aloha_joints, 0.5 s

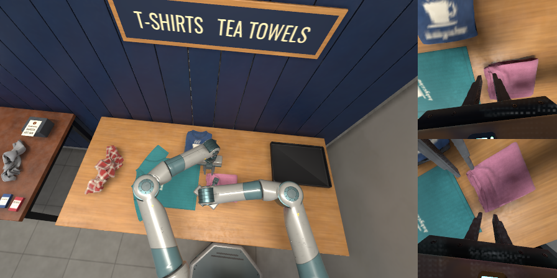R joints 98 -11 -94 92 -90 86 -44, 484 212 878, 14 0 -99, -54 -84 -8, 31. L joints 102 34 -106 88 -73 87 52, 635 215 879, -15 -1 -99, 2 -100 0, 32. Torso joints 592. Base. Camera 277 214 1970, 47 2 -88, 11 -99 4
[1.789, 0.601, -1.844, 1.536, -1.268, 1.518, 0.905, 0.25, 1.718, -0.193, -1.641, 1.598, -1.570, 1.496, -0.773, 0.24, 0.592, 0.000, 0.000, 0.000]

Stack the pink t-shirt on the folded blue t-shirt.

[1.785, 0.547, -1.833, 1.508, -1.258, 1.520, 0.932, 0.27, 1.728, -0.133, -1.637, 1.707, -1.571, 1.497, -0.295, 0.27, 0.592, 0.000, 0.000, 0.000]
